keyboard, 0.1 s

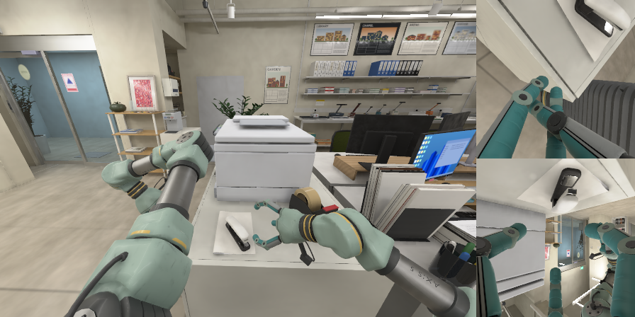R 80 373 392, -56 51 65, -82 -43 -37, 84, tips 0 -50 146, 43 25 146, -43 25 147. L -241 429 465, 61 79 1, 78 -61 -13, 26, tips 0 -34 130, 13 -13 155, -10 -5 154. Camera 511, 0 37 93, 100 0 0

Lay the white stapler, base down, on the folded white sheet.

R> d11 r5 s8
